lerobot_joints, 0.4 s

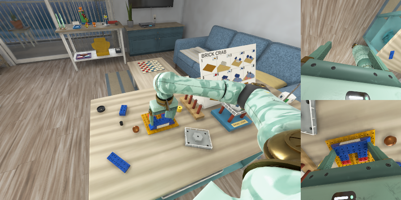R joints 64 60 -59 116 111 -117 -76, 453 -297 825, 1 0 -100, 25 97 0, 95. L joints 116 57 -81 84 -141 144 152, 533 382 1063, 0 0 -100, 0 -100 0, 110. Torso joints 239. Base. Camera 179 -46 1279, 62 -41 -67, -56 -83 0
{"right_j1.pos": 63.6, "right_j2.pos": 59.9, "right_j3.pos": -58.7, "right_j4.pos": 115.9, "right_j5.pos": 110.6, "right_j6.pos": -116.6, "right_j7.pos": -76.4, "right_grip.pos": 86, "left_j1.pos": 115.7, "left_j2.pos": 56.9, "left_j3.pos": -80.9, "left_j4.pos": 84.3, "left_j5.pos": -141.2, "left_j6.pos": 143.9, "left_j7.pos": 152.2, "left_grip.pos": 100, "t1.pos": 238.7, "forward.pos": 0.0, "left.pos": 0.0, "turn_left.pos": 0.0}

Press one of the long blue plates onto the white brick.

{"right_j1.pos": 61.0, "right_j2.pos": 59.3, "right_j3.pos": -58.3, "right_j4.pos": 114.3, "right_j5.pos": 107.5, "right_j6.pos": -114.0, "right_j7.pos": -79.2, "right_grip.pos": 77, "left_j1.pos": 115.8, "left_j2.pos": 56.5, "left_j3.pos": -81.0, "left_j4.pos": 83.9, "left_j5.pos": -141.3, "left_j6.pos": 143.9, "left_j7.pos": 152.1, "left_grip.pos": 100, "t1.pos": 238.2, "forward.pos": 0.0, "left.pos": 0.0, "turn_left.pos": 0.0}
